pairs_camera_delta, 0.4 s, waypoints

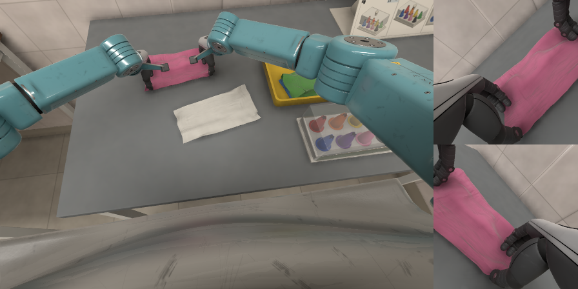R -28 -262 700, 0 41 91, -33 -86 39, 38, tips 15 22 124, 21 75 125, 4 74 125. L -218 -210 677, 0 40 92, 22 89 -39, 40, tips 15 -18 124, 21 -74 126, 4 -73 125. Base. Head -9 66. Camera 547, 0 -41 -91

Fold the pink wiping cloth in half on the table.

R: position x=+1 y=+3 z=+3 rotation rx=-0.2 ry=+0.1 rz=+0.0 grip=-9 thumb thumb_x=+0 thumb_y=+6 thumb_z=+0 index index_x=+0 index_y=-1 index_z=+0 middle middle_x=+0 middle_y=-8 middle_z=+0 | L: position x=+0 y=+3 z=+4 rotation rx=+0.2 ry=+0.0 rz=+0.0 grip=-21 thumb thumb_x=+0 thumb_y=-6 thumb_z=+0 index index_x=+0 index_y=+4 index_z=+0 middle middle_x=+0 middle_y=+7 middle_z=+0 | base forward=+0 left=-1 turn_left=+0.0 | head pan=-0.1 tilt=+0.0
